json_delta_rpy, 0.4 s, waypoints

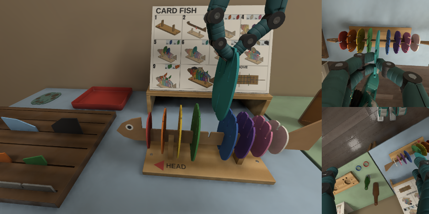R 316 -197 485, 0 0 -100, 0 100 0, 126, tips 0 -75 146, 12 74 147, -12 74 147. L 426 68 254, -4 6 -100, 42 -90 -7, 0, tips 0 8 145, 12 -7 146, -12 -7 147. Base. Head 32 32. Camera 184 46 284, 72 45 -53, 52 -85 0

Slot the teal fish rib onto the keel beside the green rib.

{"right": {"position": {"x": 1.0, "y": 0.2, "z": 0.0}, "rotation": {"roll": -0.1, "pitch": -0.8, "yaw": 0.0}}, "left": {"position": {"x": 1.0, "y": -1.7, "z": -38.0}, "rotation": {"roll": -0.4, "pitch": -0.3, "yaw": 0.0}, "thumb": {"thumb_x": 0.0, "thumb_y": -13.3, "thumb_z": -6.3}, "index": {"index_x": 0.0, "index_y": 10.2, "index_z": -4.6}, "middle": {"middle_x": 0.0, "middle_y": 11.3, "middle_z": -5.1}}, "base": {"forward": 0.0, "left": 0.1, "turn_left": 0.0}, "head": {"pan": -0.1, "tilt": -0.1}}
